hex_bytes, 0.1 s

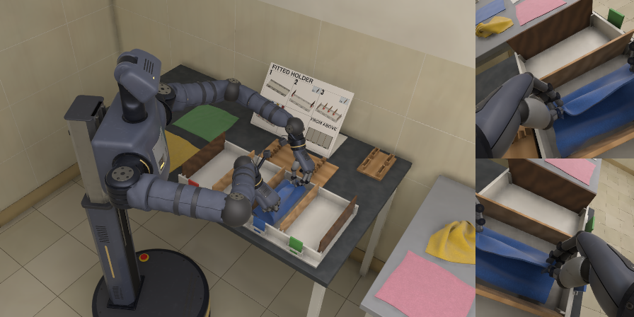R 147 1265 1185, 5 95 31, 76 16 -63, 0, tips 15 44 122, 24 56 125, 6 50 122, -10 43 56, -22 41 51. L 257 1271 1316, -28 95 -12, -77 -15 62, 0, tips 17 -42 123, 24 -56 124, 6 -54 123, -10 -43 56, -22 -42 51. Base. Camera 1336, 2 66 75, 100 -2 0

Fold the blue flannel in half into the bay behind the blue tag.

7EF7E183D82E80680CFFF8008008008008008008008008008008008008008008007F28218317CB7FF7FDFFF800800800800800800800800800800800800800800800800800800
